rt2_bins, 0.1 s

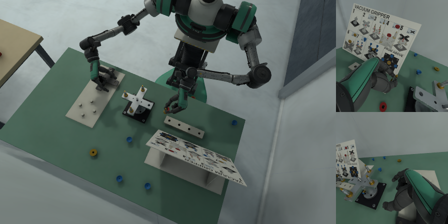R 581 -298 127, -1 77 -64, 100 1 0, 46, tips 15 5 124, 15 89 125, 6 44 74, -10 40 66, -21 39 59. L 590 33 127, 51 -54 -67, -72 -70 2, 1, tips 15 -34 124, 16 -56 126, 6 -44 67, -10 -41 59, -22 -41 54. Base. Camera 951 120 1004, -37 -8 -92, -39 92 8

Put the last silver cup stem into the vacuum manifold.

0 128 128 128 128 128 128 132 128 128 128 128 128 128 128 128 128 128 128 128 128 128 128 126 115 138 128 128 128 255 128 127 128 128 129 128 128 128 127 128 128 128 128 128 128 128 128 128
